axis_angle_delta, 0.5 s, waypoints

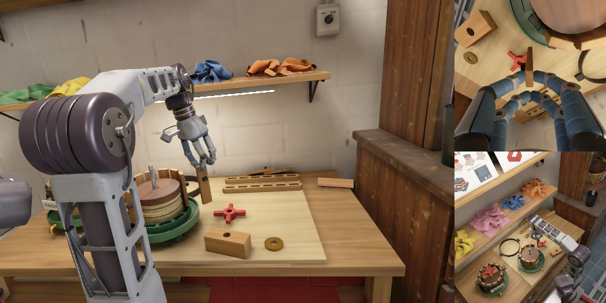R 669 -62 190, 10 -20 -97, 70 71 -8, 6, tips 19 -12 146, 18 10 146, -18 6 145, -18 -5 146. Base. Camera -54 -240 458, 94 14 -31, 11 -99 -11

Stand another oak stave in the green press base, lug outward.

position: -11.5 7.2 1.2; rotation: -0.03 0.15 -0.99 22.8; gripper: 0.0; thumb: 0.0 1.5 -0.7; index: 0.0 -2.1 -1.1; middle: 0.0 -2.0 -1.1; ring: 0.0 2.0 -1.1
base: 0.0 0.0 0.0
